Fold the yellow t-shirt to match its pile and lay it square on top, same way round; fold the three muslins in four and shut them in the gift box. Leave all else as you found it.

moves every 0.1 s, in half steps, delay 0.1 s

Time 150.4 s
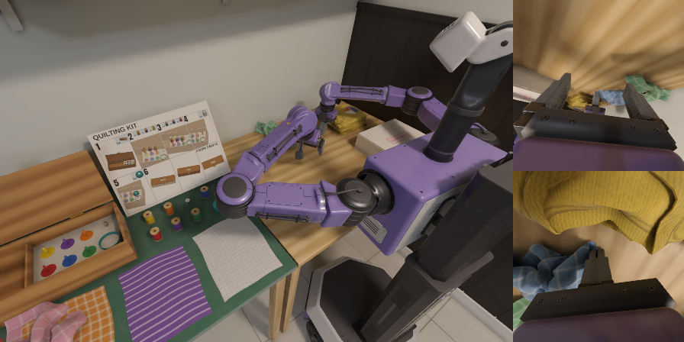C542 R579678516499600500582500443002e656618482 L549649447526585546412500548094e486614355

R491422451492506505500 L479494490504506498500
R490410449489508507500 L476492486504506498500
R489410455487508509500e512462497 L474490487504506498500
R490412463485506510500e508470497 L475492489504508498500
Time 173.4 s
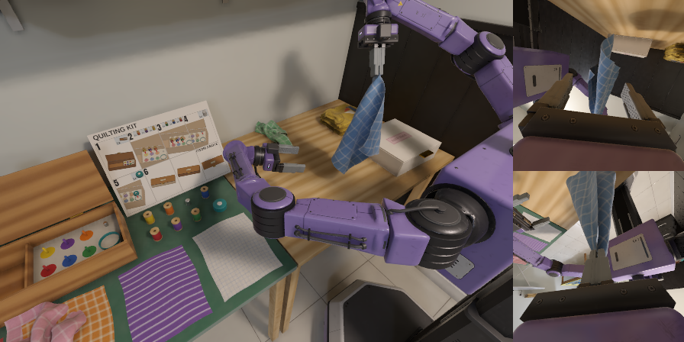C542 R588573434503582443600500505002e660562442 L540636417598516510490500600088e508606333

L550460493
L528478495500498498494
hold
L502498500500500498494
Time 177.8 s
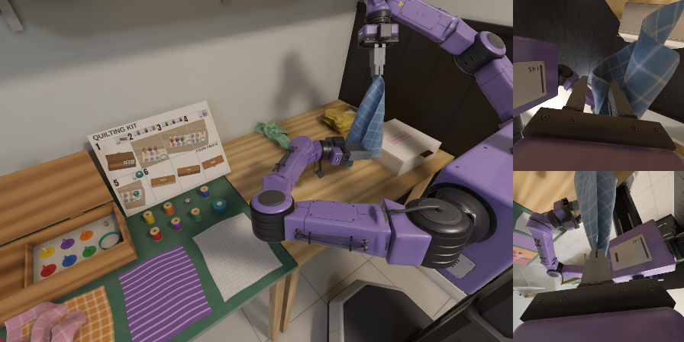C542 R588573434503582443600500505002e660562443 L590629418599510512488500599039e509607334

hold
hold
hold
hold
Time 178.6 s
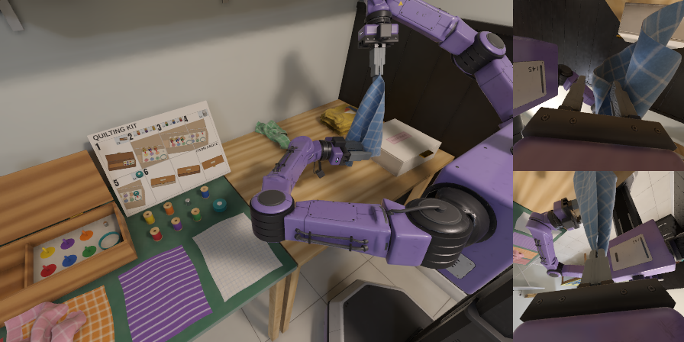C542 R588573434503582443600500505002e660562443 L590629418599510512488500599046e509607334

L521500510
L525500505
L525500503
L518500502
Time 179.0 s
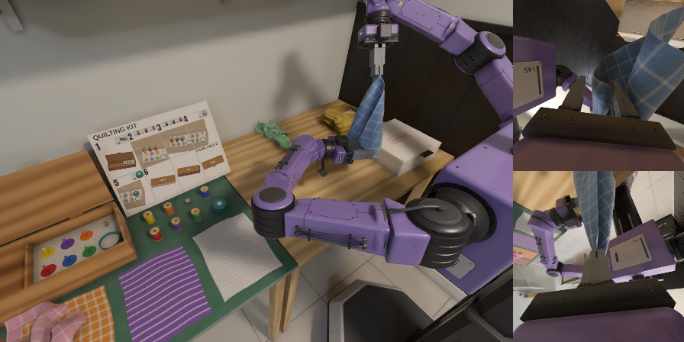C542 R588573434503582443600500505002e660562443 L593629419599510512488500599046e509607336

hold
hold
hold
hold
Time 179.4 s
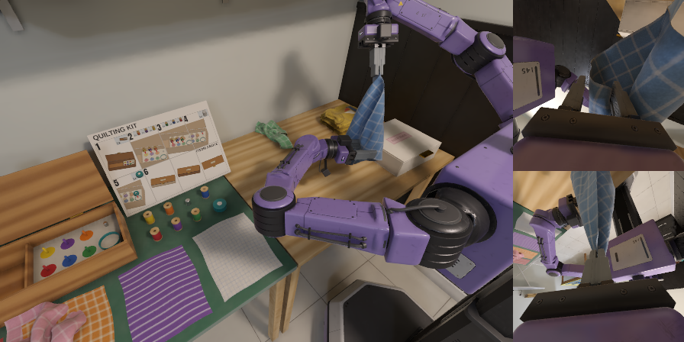C542 R588573434503582443600500505002e660562443 L595629420599510512488500599046e510607337

hold
hold
hold
hold
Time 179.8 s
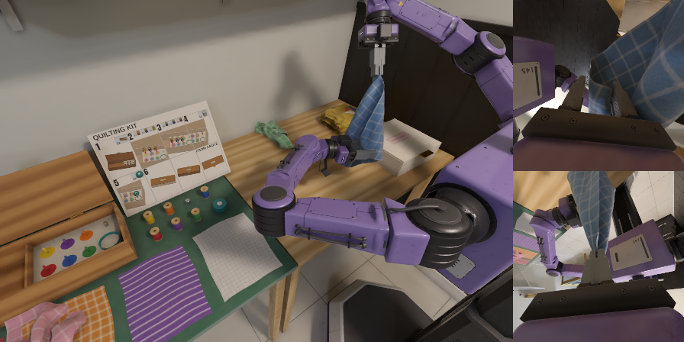C542 R588573434503582443600500505002e660562443 L595629420599510512488500599046e510607337

hold
hold
hold
hold
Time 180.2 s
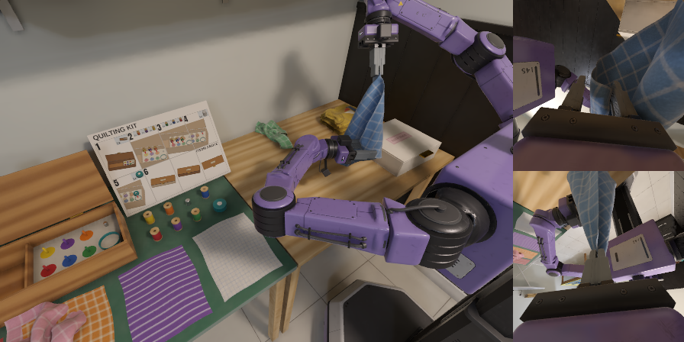C542 R588573434503582443600500505002e660562443 L595629420599510512488500599046e510607337

hold
hold
hold
hold
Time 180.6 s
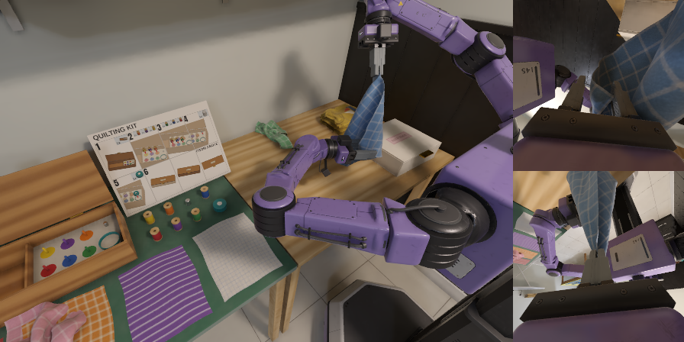C542 R588573434503582443600500505002e660562443 L595629420599510512488500599046e510607337

hold
hold
hold
hold
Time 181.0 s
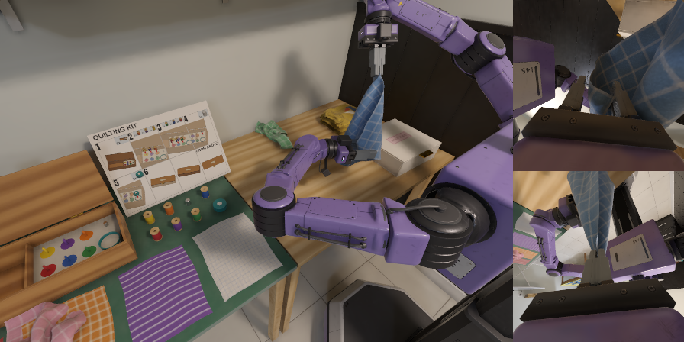C542 R588573434503582443600500505002e660562443 L595629420599510512488500599046e510607337

hold
hold
hold
hold
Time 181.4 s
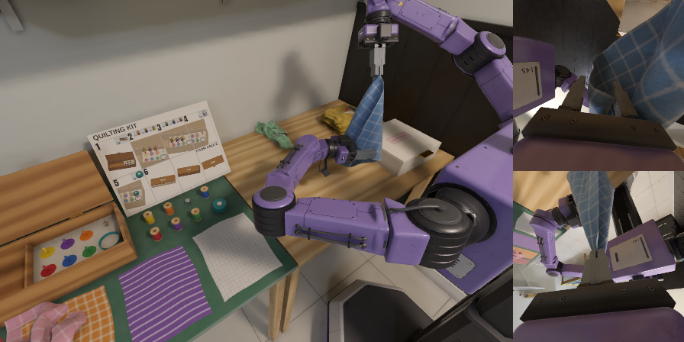C542 R588573434503582443600500505002e660562443 L595629420599510512488500599046e510607337

hold
L502500502500500500494
L504500502
L504500502500500500494
hold
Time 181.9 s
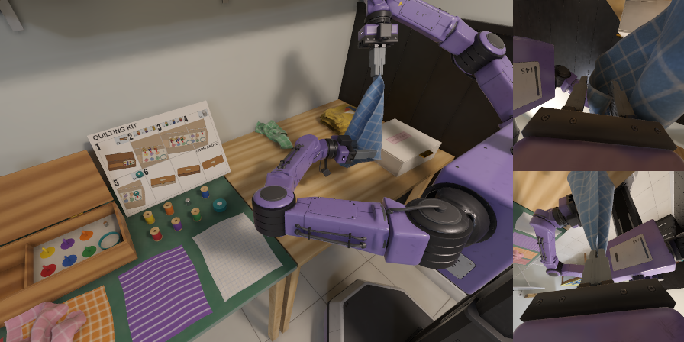C542 R588573434503582443600500505002e660562443 L595629420599510512488500599034e510607337

L502500500500500500494
L500498500
L500498500500500500494
hold
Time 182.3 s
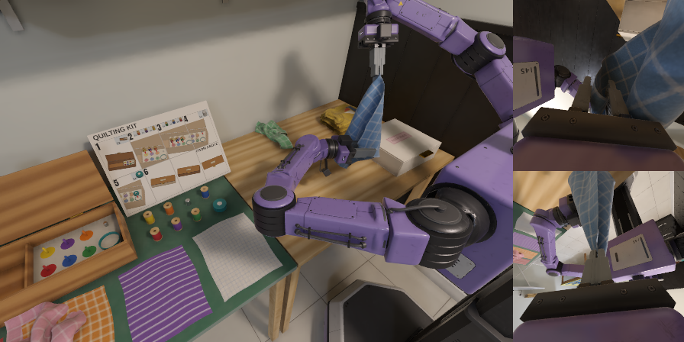C542 R588573434503582443600500505002e660562443 L596629420599510512488500599022e510607337

L500500500500500500494
hold
L500500500500500500494
hold
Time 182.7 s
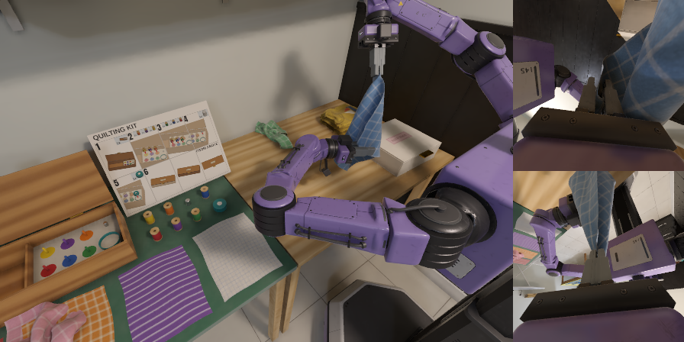C542 R588573434503582443600500505002e660562443 L596629420599510512488500599010e510607337

L500500500500500500497
hold
L500500500500500500497
hold
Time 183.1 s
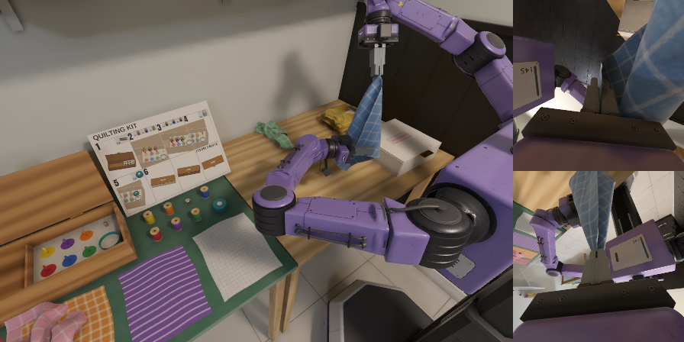C542 R588573434503582443600500505002e660562443 L596629420599510512488500599006e510607337

hold
hold
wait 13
R508504495500510498500e525496505 L483496488499496512500
R515510490500522500500e548498515 L465492478496492523500
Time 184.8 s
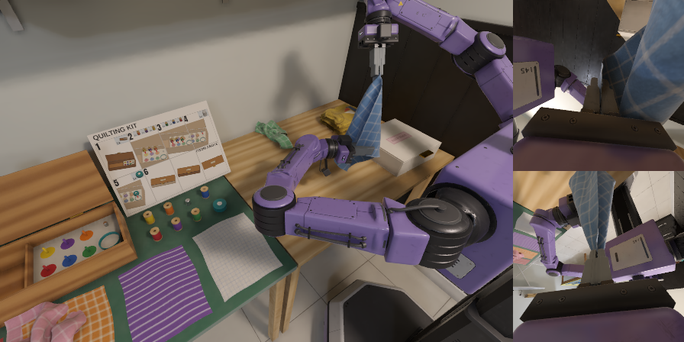C542 R588573434503582443600500505002e660562443 L596629420599510512488500599006e510607337

R521516488500530500500 L450486467495488533500
R525518485500534502500 L448484461494488535500
R525520485500534502500 L448482461494488535500
R525522485500534500500 L448484461494488535500
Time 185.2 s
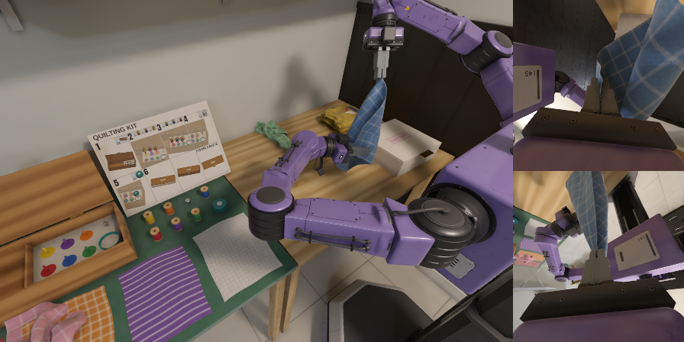C542 R590575432496582443600500492002e668562445 L589628416596524517483500599006e507600330

R524524483500534500500 L450484463492488537500
R524526481500532500500 L452484463490488537500
R526526479500532500500 L454482463488488537500
R526528481500532500500 L454480461488488537500
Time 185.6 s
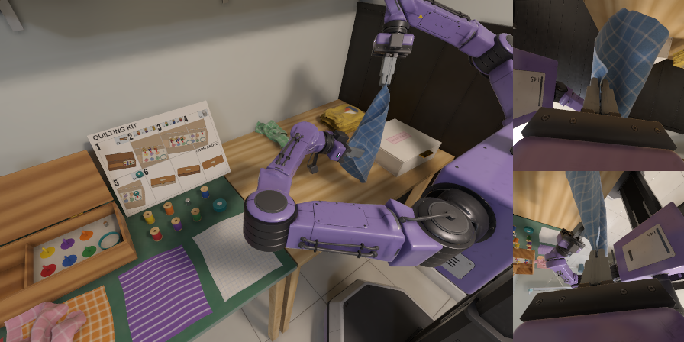C542 R594579430485582445597500474002e680565448 L581625410588543522476500597006e506592319

R526530481500532500500 L456480460488486537500
R524532479498532500500 L456478460488486537500
R524534477500530500500 L460478460488486537500
R524534477500530500500 L462478462488486539500
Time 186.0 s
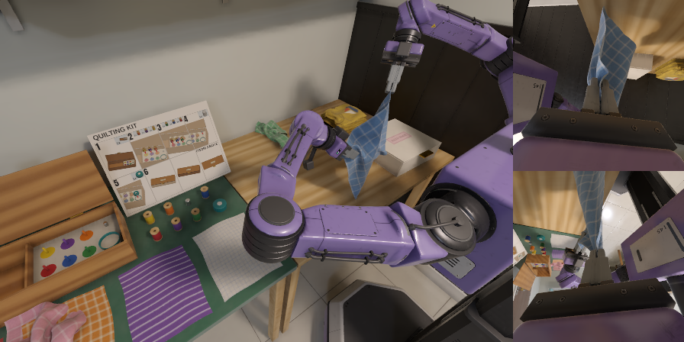C542 R598584427475582448591500457002e690567449 L574622404576561524469501595006e507586311

R524536477500530500500 L464476462486488540500
R524536477500530500500 L465474459484488540500
R524538477498530500500 L467474457482488538500e508476483
R524536475500528500500 L469474457482486538500e509476487
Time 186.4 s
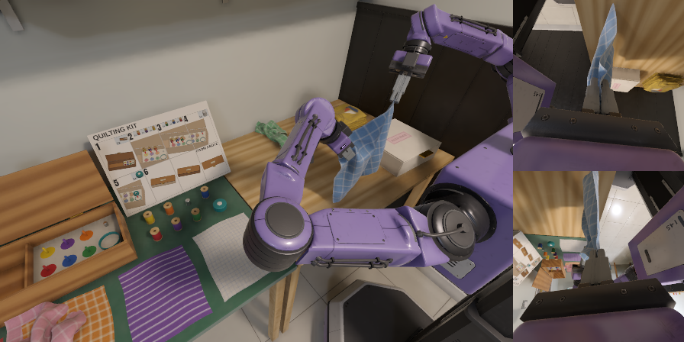C542 R602590423466582454581500441002e702570448 L567618397557579524461500592006e509580304

R524536475500528500500 L471474457482486538500e509472493
R522534476500530500500e547520491 L473474459482486540500e512466499
R520534478500532500500 L478474460480486540500
R520534480500532500500 L482476462478486541500
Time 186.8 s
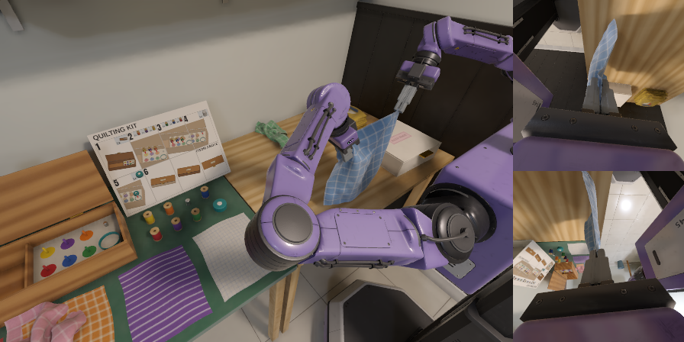C542 R605595419460582459572501431002e708573446 L563614391540589520455500589006e510577303

R520534480500532500500 L486478461476486539500
R518532480500530500500 L488480463476486537500
R512522485 L491486473483488528500
R507512491500512500500 L494492485
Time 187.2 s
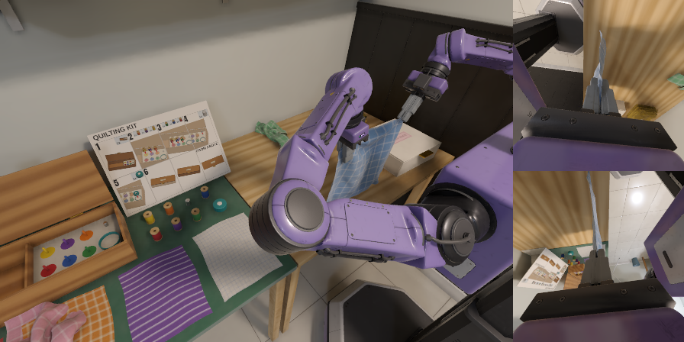C542 R608601416453582466559500419002e715575444 L561611385519598511448500585006e512570305

hold
hold
hold
hold
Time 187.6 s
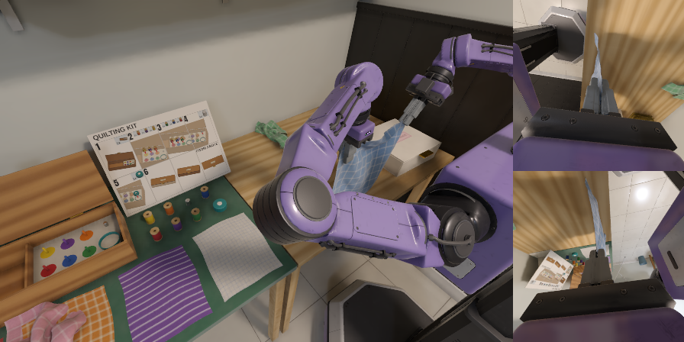C542 R609602415452582469555501416002e717576443 L560610383511599508445500584006e514566306

hold
hold
hold
hold
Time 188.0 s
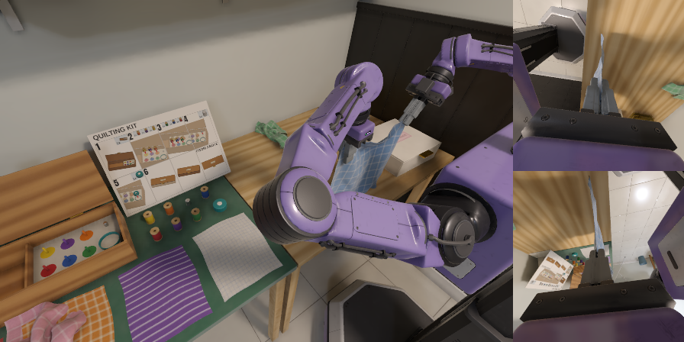C542 R609602415452582469555501416002e717576443 L560610383511599508445500584006e514566306

hold
hold
hold
hold
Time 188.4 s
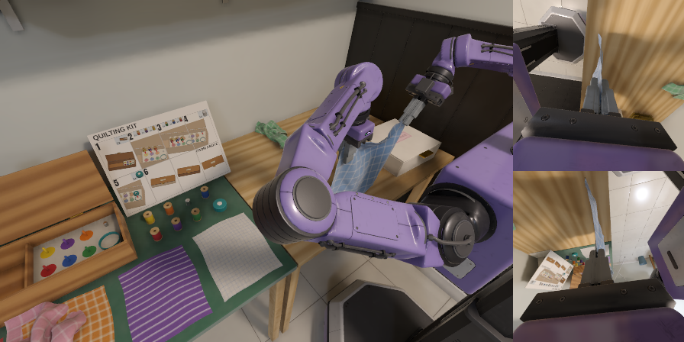C542 R609602415452582469555500416002e717576443 L560610383512599508445500584006e514566306

hold
hold
hold
hold
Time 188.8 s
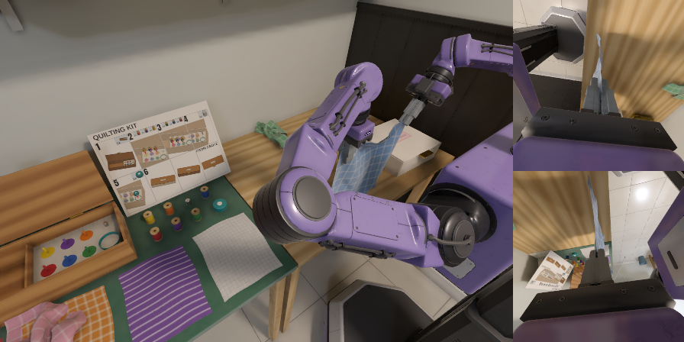C542 R609602415452582469555500416002e717576443 L560610383512599508445500584006e514566306

hold
hold
hold
hold
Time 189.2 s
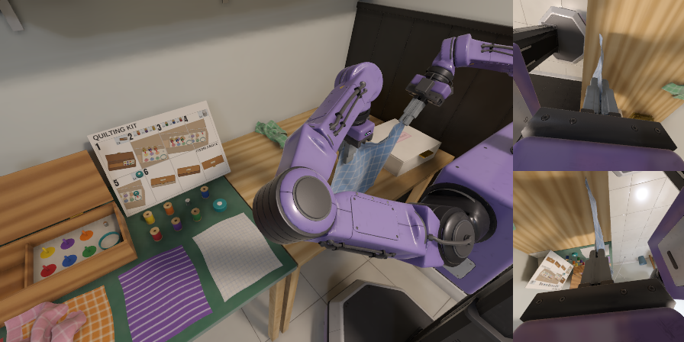C542 R609602415452582469555500416002e717576443 L560610383512599508445500584006e514566306

hold
hold
hold
hold
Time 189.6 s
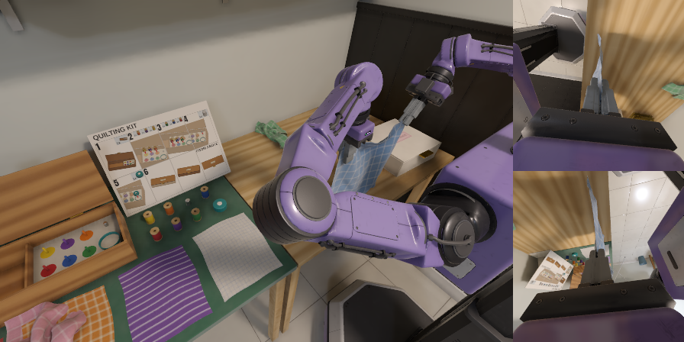C542 R609602415452582469555500416002e717576443 L560610383512599508445500584006e514566306

hold
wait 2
R493500491502500496500 L491502489
R488500483505500491500 L482504478
R481500476509500487500 L472506467
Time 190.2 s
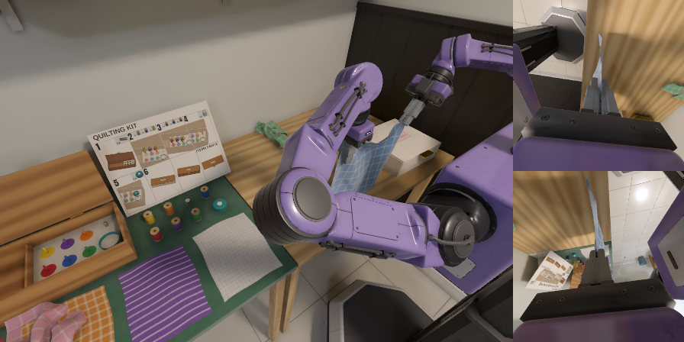C542 R609602415452582469555500416002e717576443 L560610382511599508445500584006e513567305

R479498472510500485500 L466508463
R479498472510500485500 L466508463
R481498472510500485500 L466508465
R481498472508500485500 L468508465
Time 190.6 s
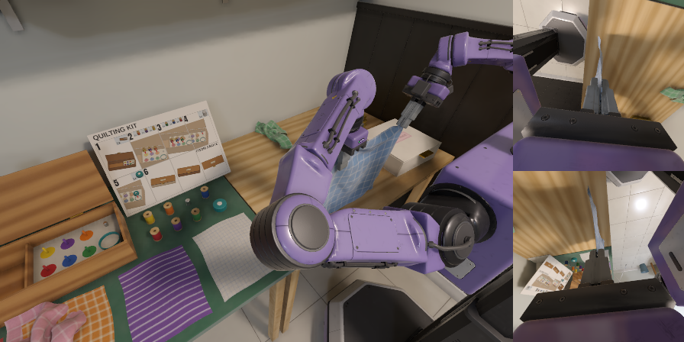C542 R606602410459587474555500416002e710570445 L554611377512599508445500584006e513572299

R481498474509500487500 L470508465
R486498481507502491500 L477506474
hold
hold
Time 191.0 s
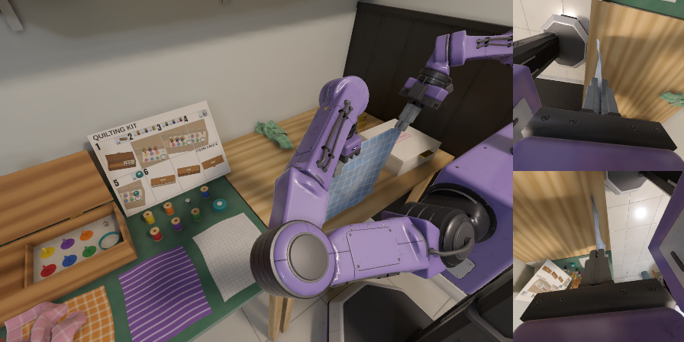C542 R603602406465591478555500416002e702563444 L550612372512599508445500584006e512578293

R502500502500500498500
R502500502
hold
hold
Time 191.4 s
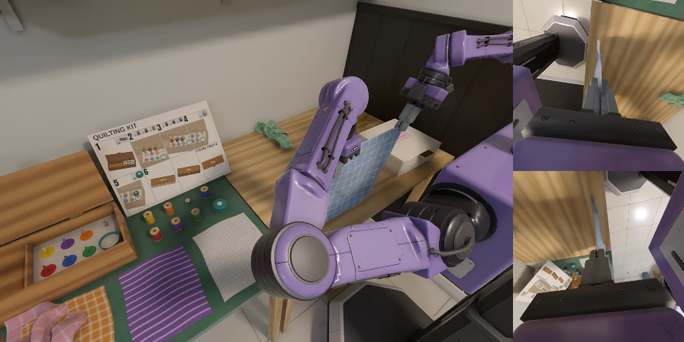C542 R603602406466591478554500416002e701562444 L550612372511599508445500584006e512579292

hold
L500498500
hold
hold
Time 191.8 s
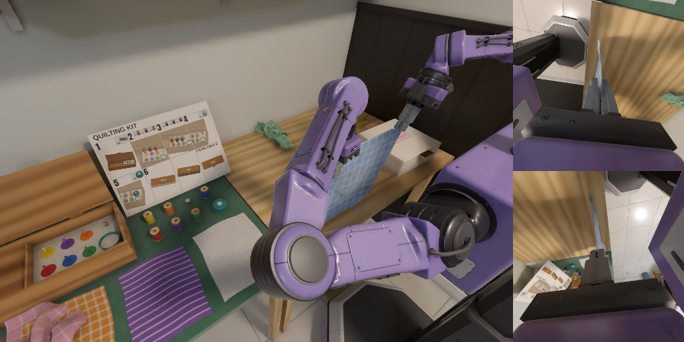C542 R603602406466591478555500416002e701562444 L550612372511599508445500584006e512578292

hold
hold
hold
R492514515496500498500e491514511 L493514513496500498500
R483528530493500495500e482522518 L487530528491500495500
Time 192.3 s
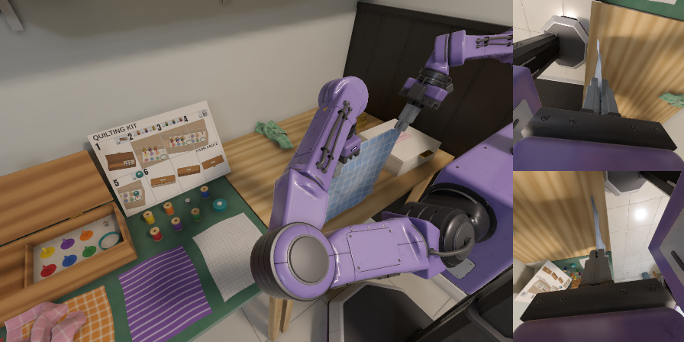C542 R603602406466591478555500416002e701562444 L550612372511599508445500584006e513578292

R473540545491500493500 L478542543489500493500
R466544554489500493500 L472544553489500491500
R464544558489500493500 L466542556491500493500e489492551
R462542558491500495500 L464540556491500493500
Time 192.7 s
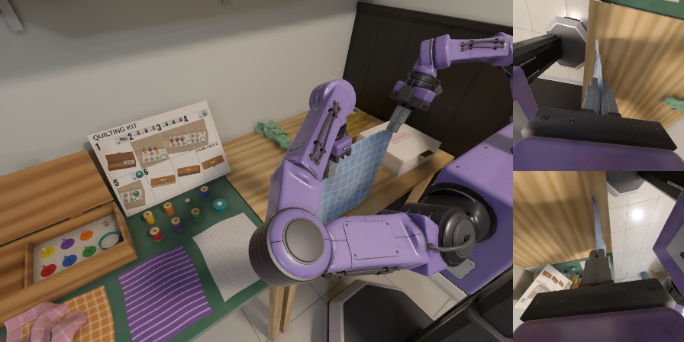C542 R599607412469591474555495416002e697565447 L547617377514599503445505584006e512576297

R462542558491500495500 L464542556491500495500
R462542558491500495500 L464544556491500495500
R462546558491502495500 L464548556491500495500
R464548558491502495500e461528514 L464548556491500495500
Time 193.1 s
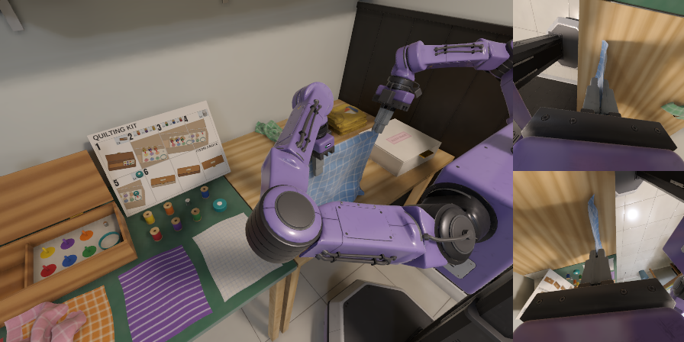C542 R593613421472591469555488417002e692569450 L542624385518598498446512583006e510575306

R464550558493502495500e459532514 L466550554493498495500
R464552556493500495500 L465552552493498495500
R466554556493500495500 L467554552493498495500
R465556552491500495500 L467556552493500495500
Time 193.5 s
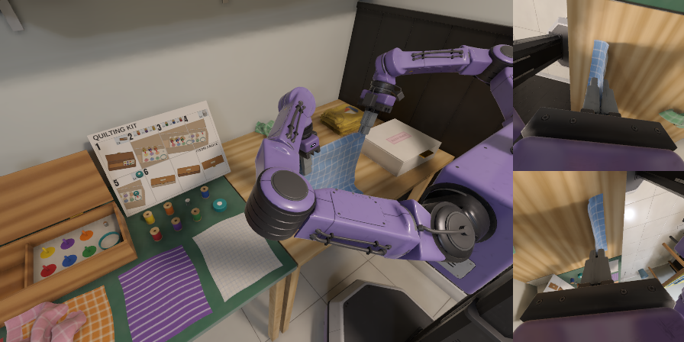C542 R587621430474590465554483417002e685574452 L536631394521598493446517582006e509575315

R467558552491500495500 L469558550491500495500
R467560550491500495500 L469560548491500495500
R469560550493500495500 L469560546491500495500
R469560550493502495500 L471560545493500495500e503532562
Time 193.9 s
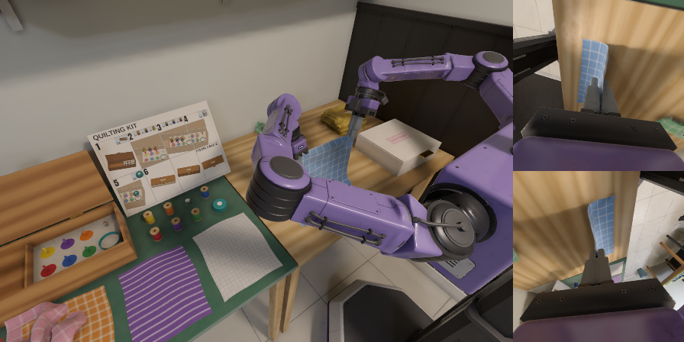C542 R582630438477589460554477419002e678578453 L531640402524596488447523582006e510576325

R469560550493502495500 L471560545493500495500e505534562
R469560548491502495500 L471560545493500495500
R467560550491500495500e443544496 L469560548491500495500
R467560550491500495500e439546492 L469560548491498495500
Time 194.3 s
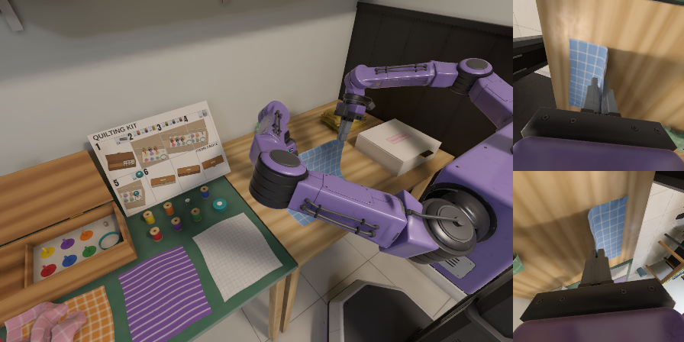C542 R577639446480588456552472420002e670584454 L526650409527595484448528581006e510581335

R467562552493500495500e434550489 L469560550493500495500
R469560550494500497500 L471558547493500495500
R478544535 L480542534
R486524520 L488524519
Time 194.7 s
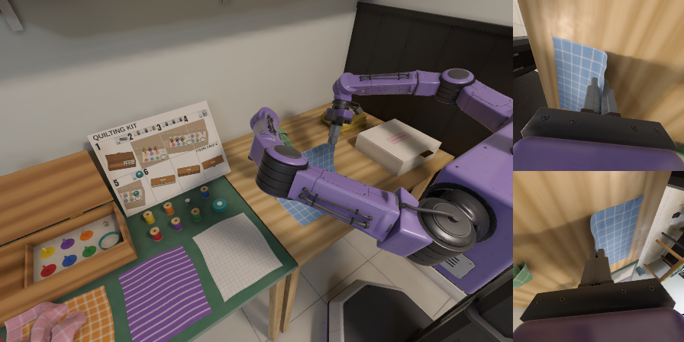C542 R572649454483586452552467421002e660591452 L521659417530593480449533579006e514587347

hold
hold
hold
hold
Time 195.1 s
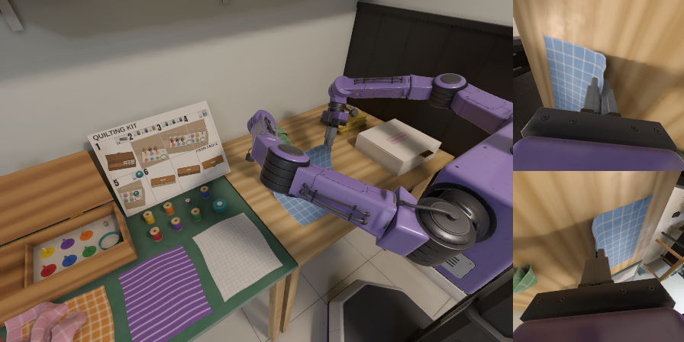C542 R570652456482586452552466421002e657594451 L520662419530593479449535579006e515589351

R500500500500500498500
hold
R505494491506500503500 L503496494507500505500
R510490483515500508500 L507492487513500509500
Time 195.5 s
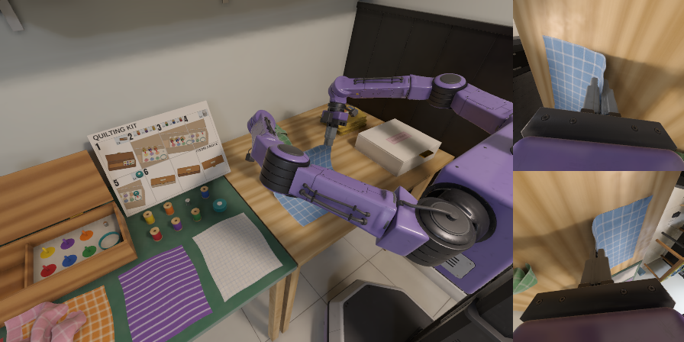C542 R570652456483586452551466421002e656594451 L520662419530593479449534579006e515589350

R515486474522500514500 L510488483519500512500
R519482470524500516500 L514486478522500514500
R520486466524500516500 L514488478524500514500
R520490466524500516500 L514492476524500514500
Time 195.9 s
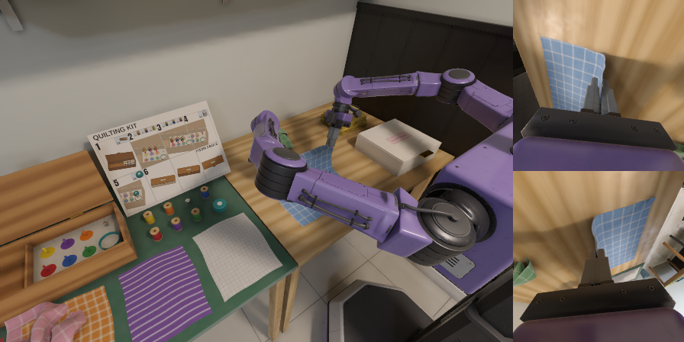C542 R572651453478589460553476419002e664590453 L521661417525596487447525581006e512586343

R520494466524500516500e561484508 L514496478524500514500
R520496466522500516500 L516496476522500514500
R522498463522500516500 L515498474522500514500
R524498463522500516500 L517498474520500514500
